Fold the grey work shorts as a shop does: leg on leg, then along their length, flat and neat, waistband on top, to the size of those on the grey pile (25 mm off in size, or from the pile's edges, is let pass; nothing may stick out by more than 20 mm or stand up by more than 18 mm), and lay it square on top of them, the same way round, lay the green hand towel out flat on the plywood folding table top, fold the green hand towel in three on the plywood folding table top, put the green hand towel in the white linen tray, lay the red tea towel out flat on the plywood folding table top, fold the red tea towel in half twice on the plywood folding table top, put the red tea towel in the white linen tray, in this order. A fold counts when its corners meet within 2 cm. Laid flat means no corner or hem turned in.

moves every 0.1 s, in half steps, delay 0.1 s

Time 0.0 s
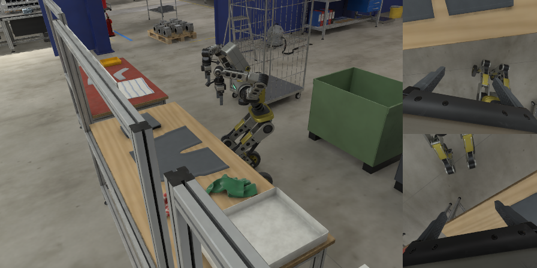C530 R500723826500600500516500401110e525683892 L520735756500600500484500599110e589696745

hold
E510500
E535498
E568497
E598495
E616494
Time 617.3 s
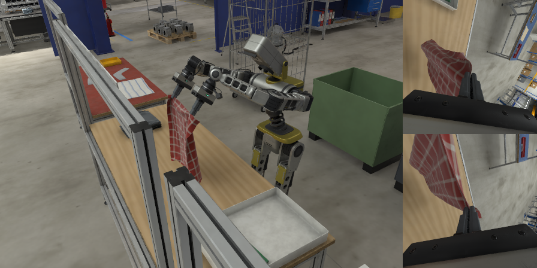C530 R454673639443576469433435464002e494662720 L482672589443576469433435464002e577659589

R466504482496500509500 L466504482496500509500
R466504482496500509500 L468504483495500511500
R468504483494500508500 L468504483493502510500
R468504483493500510500 L469506481494502508500
R468506483494500513500 L468508483495500511500
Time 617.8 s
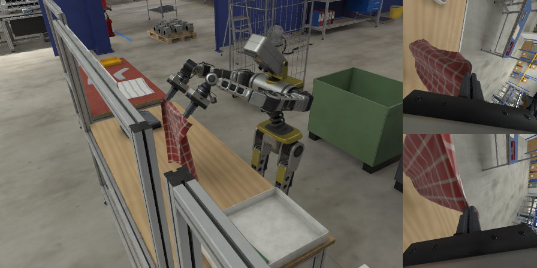C530 R445673634437570466438429467002e494664717 L473673584437570466438428467002e574661591

R470508484494500513500 L468508483494500513500
R470510484495500511500 L470510484495500511500
R470512484496500509500 L470512484496500509500
R472516484494500508500 L471516485496500509500
R476520486493500510500 L476520486494500508500
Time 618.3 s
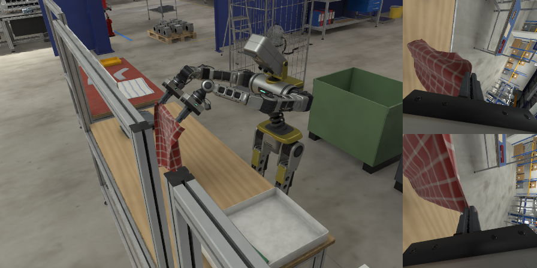C530 R436676630430562463446421471002e494667715 L464676579430562463446421471002e571665593

R484526491 L485526490495500507500
R494530498498500503500 L494530498498500506500
R503532502 L503532502499500502500
R509534504501498498500 L509534504501500498500
R512534508503500495500 L513534506503500495500
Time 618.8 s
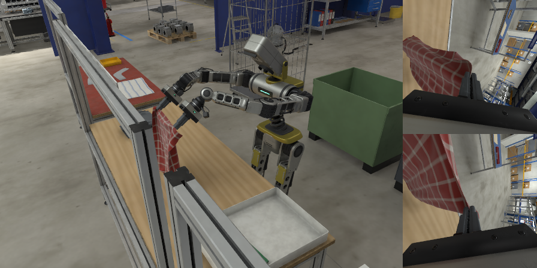C530 R434684628428558461449418473002e492672716 L462684578428558462449418473002e571670591

R516532509503500495500 L514534507505500493500
R519530511503500495500 L519530511502500494500
R521528512503500495500 L522526510502500494500
R524526511503500495500 L523524513503500495500
R524524514502500494500 L524524514503500495500
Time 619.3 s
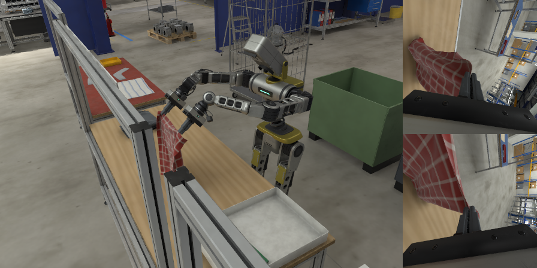C530 R439693631431562463445422470002e491675720 L467693581431563463445422471002e573672587

R524522514 L527524514
R523520513502500497500 L524522511502500497500
R514514507 L514514507
hold
hold
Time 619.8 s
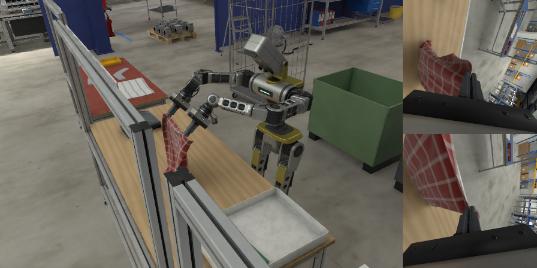C530 R445698634433565464443424469002e491677724 L472698583433565464443424469002e577674583

hold
hold
hold
R500498500
hold
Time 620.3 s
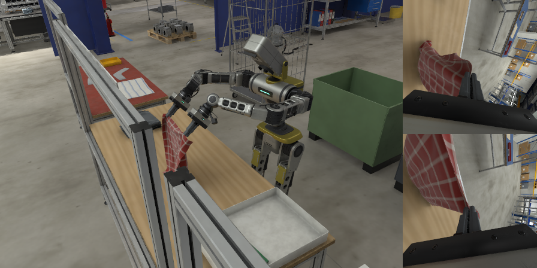C530 R445698634433565464443424469002e491677724 L472698583433565465443424469002e577674583

hold
hold
R511508505501500498500 L511508505501500498500
R523518513502500497500 L523518513502500497500
R526524515502500497500 L527524514501500496500
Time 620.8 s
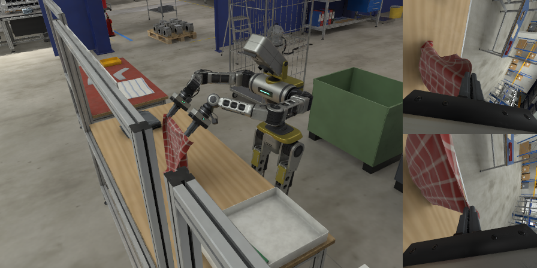C530 R446699635434566464442425468002e491677724 L474699584433566465442425469002e578675582

R526522515501500496500 L525524513501500496500
R525522513503500495500 L525524513503500495500
R524524514503500495500 L525522513503500495500
R525526513503500495500 L525522513503500495500
R524524514 L524524514
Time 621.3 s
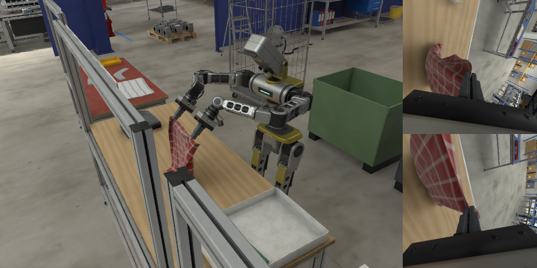C530 R453705639436569465439428467002e490679729 L481705588436569466439428468002e581677579

R524524514502500497500 L524526514502500497500
R524524514502500494500 L525526513502500494500
R524526511502500494500 L524524511502500494500
R523524513503500495500 L523524513503500495500
R524524514503500495500 L524524514503500495500
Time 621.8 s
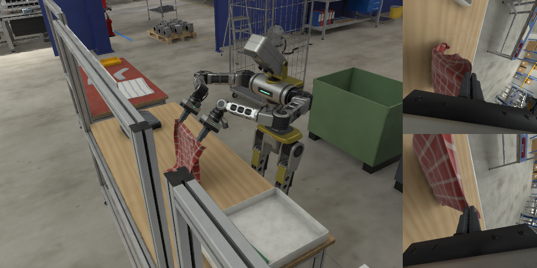C530 R460712642439572467436431466002e490682732 L488712592439572468436431466002e584679576

R525524513503500495500e500500510 L525524513503500495500
R525526513 L525526513
R523524513502500497500 L523526513501500496500
R523526513503500495500 L523524513502498494500
R523524513502500494500 L523524513503500495500
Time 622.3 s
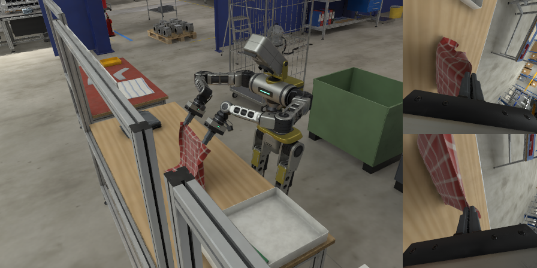C530 R467719646442575469434434464002e490683735 L494719595442575469433434465002e587681574

R525524513502500494500 L525526513503500495500
R525524513503500495500 L525524513
R524526514 L524524511502500497500
R523526513502500497500 L524524511503500495500
R523524513503500495500 L524526514502500494500
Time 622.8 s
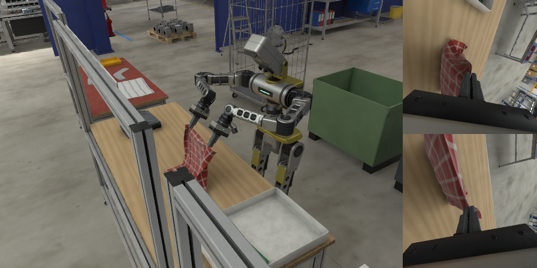C530 R474726650445578470431438462002e490686737 L501726599445578471431438463002e590684573

R523524513503500495500 L524526514501500496500
R525526513503500495500 L523524513502500497500
R524524511 L522522510503500495500
R513514506501500498500 L514514507
hold
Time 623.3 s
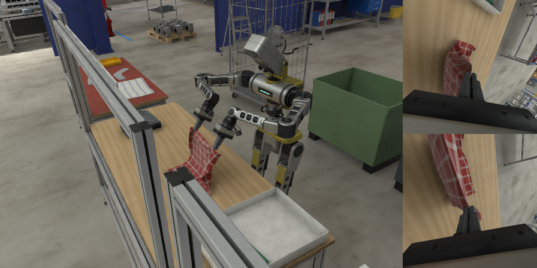C530 R480732653448581472429441461002e491688738 L507732602448581473428442462002e591687572

hold
R500500500
hold
L500500500
hold
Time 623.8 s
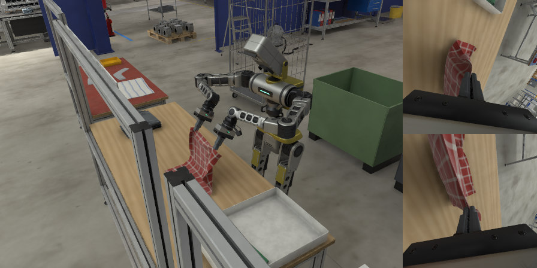C530 R480732653448581472429441461002e491689738 L508733602449581473428442462002e591687572

hold
hold
hold
hold
hold
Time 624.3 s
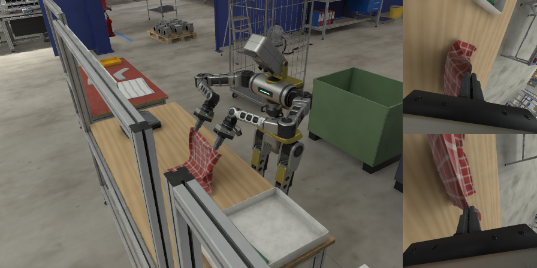C530 R480732653448581472429441461002e491689738 L508733602449581473428442462002e591687572

hold
hold
hold
R502502501 L502502501
R512512508499500497500 L511512505
R521524512501502496500 L519524511501500498500
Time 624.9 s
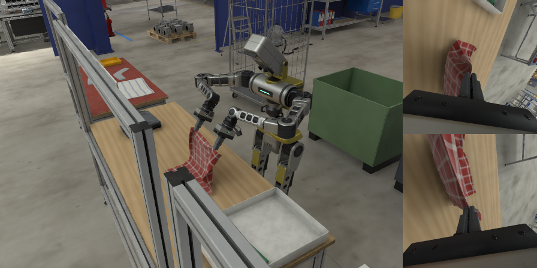C530 R480733653449581472429442461002e491689738 L508733603449581473428442462002e591687572

R525528513 L523528513502500497500
R525530513502500497500 L525530513502500497500
R524530514 L525530513502500497500
R525530513502500497500 L524530514502500497500
R527530514502500497500 L524530514501498496500
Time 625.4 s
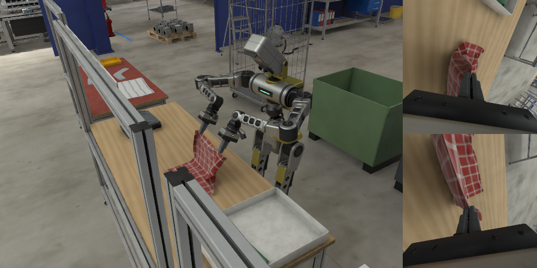C530 R487741657451583473427444461002e491692740 L515741606451583474427444461002e594691571

R527528514502500497500 L525530513501500496500
R524528514502500497500 L524528514502500497500
R524530514502500497500 L524528514502500497500
R524530514501500496500 L524528514502500497500
R525528513501500496500 L525528513502500497500
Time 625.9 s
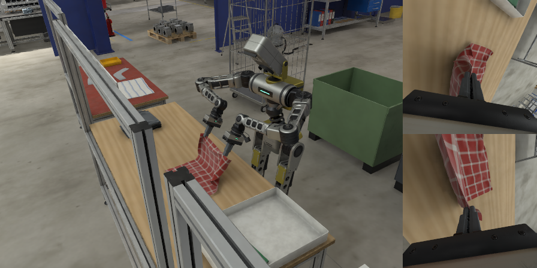C530 R494749661454585475425447460002e492696741 L521749610454585475425448460002e595695570

R525528513503500495500e501508498 L527530514
R527530514e501510498 L525530513502500497500
R527530514502500497500e502514501 L525530513
R524528514502500497500e503514499 L524528514501500496500
R524528514502500497500 L524528514501500496500
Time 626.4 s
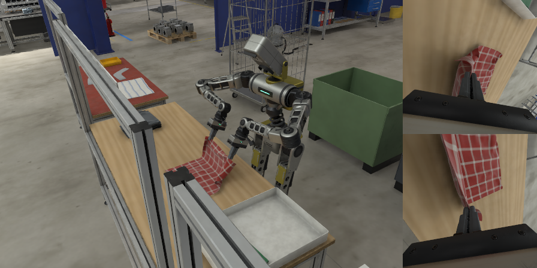C530 R501757665457587477423451459002e492700741 L529757614456587477424450459002e597699570

R525528513501500496500 L526530515502500497500
R527530514501500496500 L525530513502500497500
R527530514502500497500 L525530513502500497500
R527530514502500497500 L524528514502500497500
R525528513502500497500 L526528515502500497500
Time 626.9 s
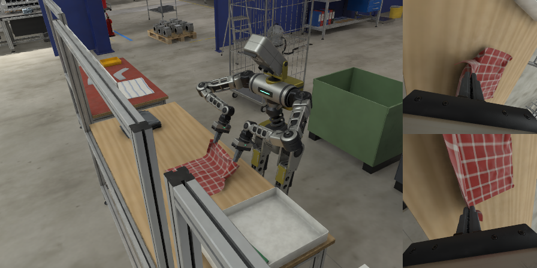C530 R509765668460589478422454458002e494704741 L536765618459589478422454458002e598704571

R524528514502500497500 L524528514502500497500
R524528514502500497500 L524530514
R525528513502500497500 L524528514502500497500e502512504
R527530514501500496500 L526528515e502512504
R524530514501500496500 L524528514502500497500e504516505
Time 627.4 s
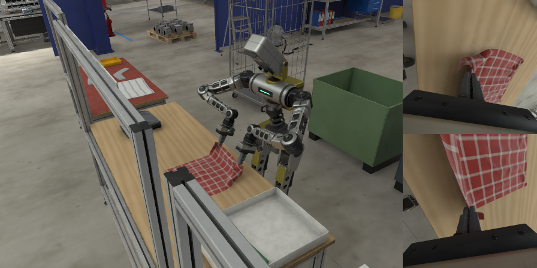C530 R516773672462590480420457457002e495709741 L542773621462590480421457457002e599709572

R524528514502500497500 L527530514501500496500e504518505
R527528514502500497500 L525530513501500496500
R527528514502500497500 L525530513502500497500
R525528513502500497500 L526528515502500497500
R524530514502500497500 L527528514502500497500
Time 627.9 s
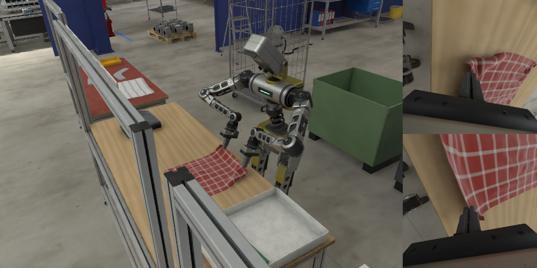C530 R523781676465592481419461457002e497715741 L550782625465592481419460456002e601714573

R524530514503500495500 L525530513503500495500
R527528514502500494500 L525530513503500495500
R527528514502500494500 L526528515502500494500
R525526513503500495500 L524526514
R514516507 L514516507501500498500
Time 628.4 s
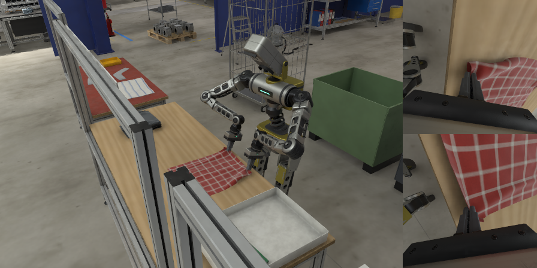C530 R530789680470594483417465456002e500720741 L557790629469594483418465456002e603719575

R505506503
hold
hold
hold
L502498501502500497522
L506494502503500495527
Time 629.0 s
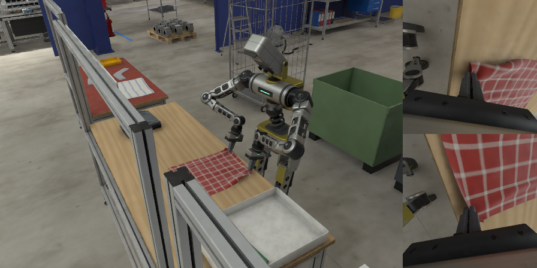C530 R531791680470594484417466456002e500721741 L558791630470594484417466455002e603720575

L506482502504500491500
L507472500506500487503
L507470493509500484500
L506474485510500482500
L505476479509500484500
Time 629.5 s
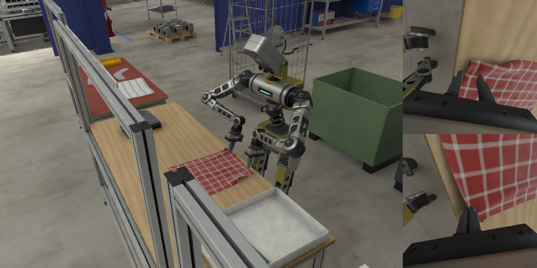C530 R531791680470594484417466456002e500721741 L560785629481598490414478454032e603716573

L506480477506500487503
L507482476506500487500
L505482475505500489500
L504490483
L501498496501500498500
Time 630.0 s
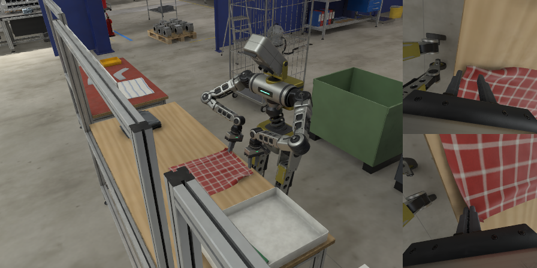C530 R531791680470594484417466456002e500721741 L561779623492600495412491453035e607709569

L500500500
hold
L499502502
L494506513501500498500
L487512525503500495500
L484516530505500493500e461510517
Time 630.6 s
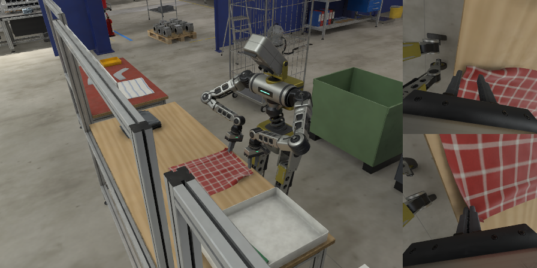C530 R531791680470594484417466456002e500721741 L561780624493600496412492453035e606709569

L486518527503500492497
L490524522503500492500
L494530520503500495500
L495532514502500497500
L497532508
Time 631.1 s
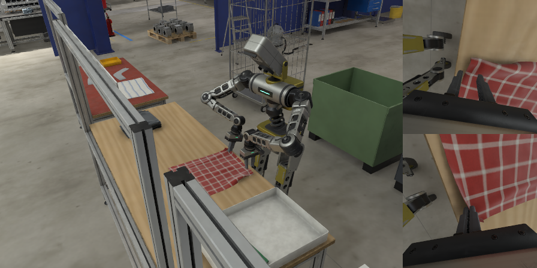C530 R531791680470594484417466456002e500721741 L558786631500600500412499452032e598713574

L499520504
hold
hold
hold
L498500499
L498502499
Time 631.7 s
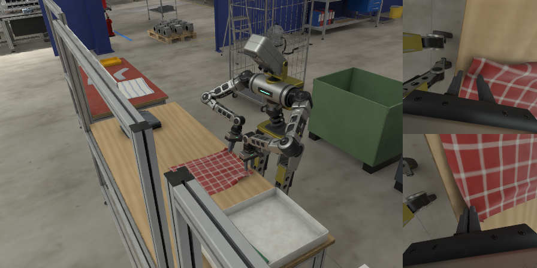C530 R531791680470594484417466456002e500721741 L557791632500600500412500453032e597715575

L500506500
L500508500
L500508500
L500508500
L500508500
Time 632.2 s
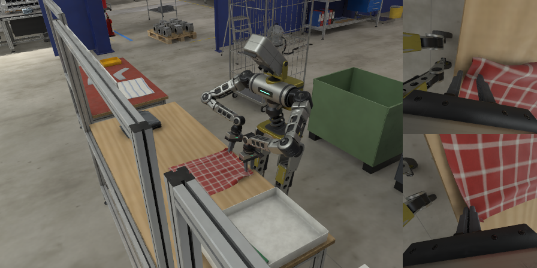C530 R531791680470594484417466456002e500721741 L557792632500600500412500453032e597716576

L500508500
L500506500
L500506500501500503500
L500508500
L500500500500500500500
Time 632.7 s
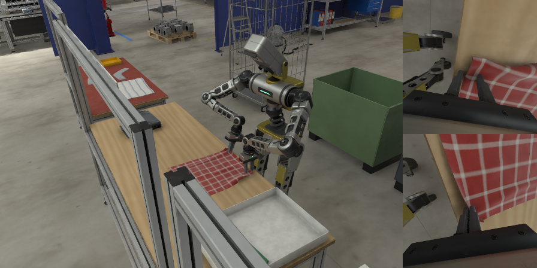C530 R531791680470594484417466456002e500721741 L557794632499600500412499452032e598717576

hold
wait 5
L502502501
L502504501
hold
L502506501501500498495
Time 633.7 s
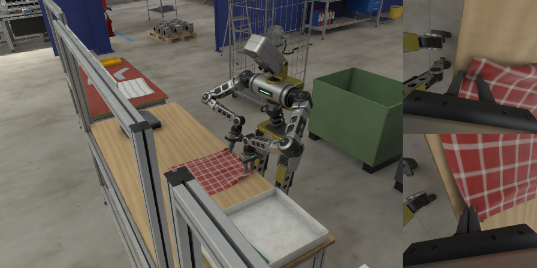C530 R531791680470594484417466456002e500721741 L557794632499600500412499452032e598717576

hold
L503506499501500498492
L503504499
L503504499501500498497
hold
